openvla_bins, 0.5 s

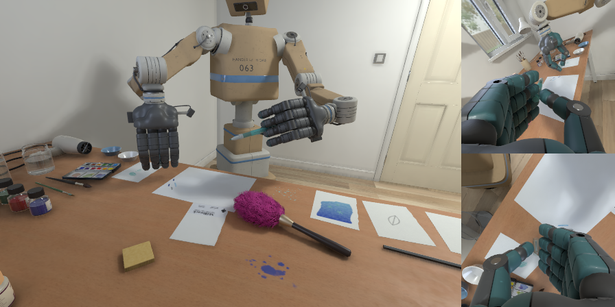R -223 19 710, -2 94 33, 31 32 -89, 9, tips 0 -22 180, 43 12 183, 14 12 183, -14 12 183, -43 12 183. L 114 -74 661, -94 25 -22, -19 14 97, 0, tips 0 15 178, 43 -9 183, 14 -9 183, -14 -9 183, -43 -9 183. Camera 332, 2 -94 -35

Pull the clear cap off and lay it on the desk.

124 149 139 129 126 129 0 128 128 128 128 128 128 128 128 128 128 128 128 128 128 128 128 128 128 128 128 128 0 128 128 128 128 128 128 128 128 128 128 128 128 128 128 128
